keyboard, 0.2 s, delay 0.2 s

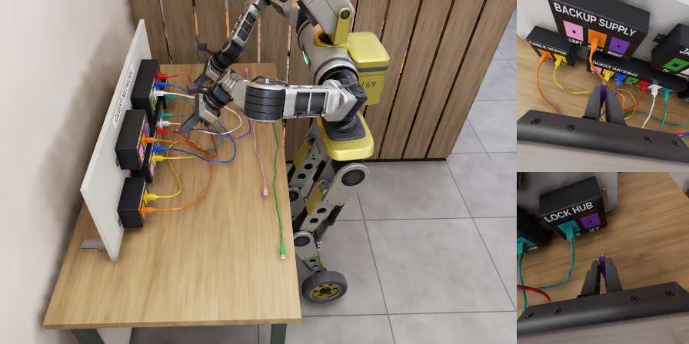R -243 971 1432, -70 71 4, 5 0 100, 11. L -223 848 1021, -70 71 -8, -11 0 99, 11. Base. Camera 1039, 0 72 70, 100 0 0

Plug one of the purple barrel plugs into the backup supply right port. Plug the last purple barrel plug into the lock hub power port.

R> a27 f1 s1 q1 x11 L> a28 e1 x11
